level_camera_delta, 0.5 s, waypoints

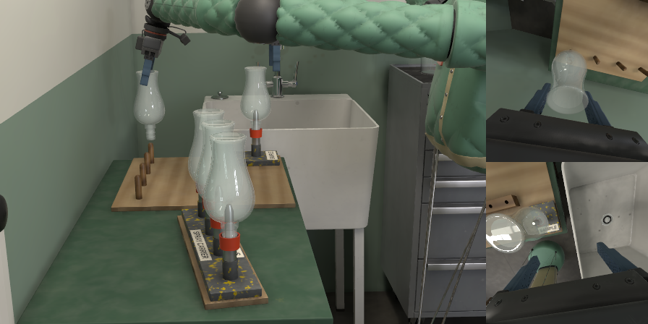R 89 272 2014, 0 100 0, -5 0 100, 110. L -277 295 1915, -25 97 -1, 3 0 -100, 61. Base. Camera 553, 0 27 96, 100 1 0

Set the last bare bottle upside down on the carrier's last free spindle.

R499500500500500500500 L522444435500500500490 B500500500
